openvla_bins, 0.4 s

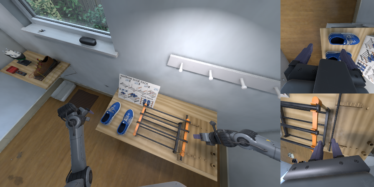R 424 319 694, -23 36 90, 97 13 20, 30. L -407 189 710, 0 45 89, 53 -76 38, 94. Base. Camera 1788, 0 -45 -89

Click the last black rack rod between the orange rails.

156 145 157 118 138 180 81 128 128 128 128 128 128 255 128 128 128
